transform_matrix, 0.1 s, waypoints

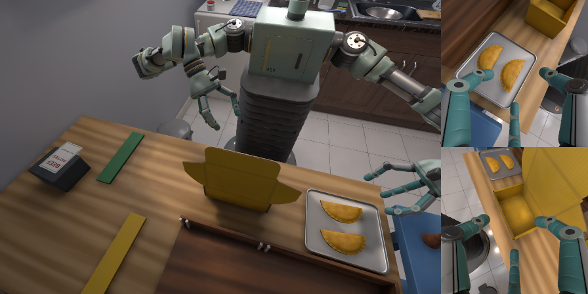R 462 -148 204, 37 57 -73, 66 -72 -23, 84, tips 0 -55 147, 41 24 147, -41 24 147. L 529 333 124, 22 -60 -77, -50 -75 44, 84, tips 0 55 147, 41 -24 147, -41 -24 147. Base. Camera 876 -21 630, -59 -18 -79, -29 96 0
right matrix: 0.652 0.661 0.371 0.462 0.399 -0.716 0.574 -0.148 0.645 -0.226 -0.730 0.204; gripper: 0.084; thumb: 0.000 -0.055 0.147; index: 0.041 0.024 0.147; middle: -0.041 0.024 0.147
left matrix: 0.840 -0.496 0.220 0.529 -0.285 -0.748 -0.599 0.333 0.462 0.441 -0.770 0.124; gripper: 0.084; thumb: 0.000 0.055 0.147; index: 0.041 -0.024 0.147; middle: -0.041 -0.024 0.147
base: 0.000 0.000 0.000

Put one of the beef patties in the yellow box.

right matrix: 0.793 0.515 0.326 0.474 0.274 -0.779 0.564 -0.156 0.544 -0.358 -0.759 0.211; gripper: 0.076; thumb: 0.000 -0.047 0.147; index: 0.040 0.023 0.147; middle: -0.040 0.023 0.147
left matrix: 0.935 -0.316 0.158 0.539 -0.161 -0.779 -0.606 0.313 0.315 0.541 -0.780 0.110; gripper: 0.078; thumb: 0.000 0.050 0.147; index: 0.040 -0.023 0.147; middle: -0.040 -0.023 0.147
